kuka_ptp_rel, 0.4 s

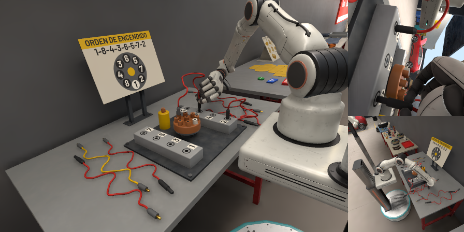R joints 42 57 79 -1 129 97, 563 -164 939, 54 69 -47, -75 65 9, 0, tips 24 52 153, 26 82 155, 9 64 89, -14 60 80, -31 59 72. Torso joints 587. Base. Camera -5 645 1328, 61 -67 -43, -76 -64 -7

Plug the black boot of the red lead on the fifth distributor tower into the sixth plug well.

PTP_REL {A1 0.02, A2 0.20, A3 -0.13, A4 0.02, A5 -0.07, A6 -0.01}
GRIP(0.0)
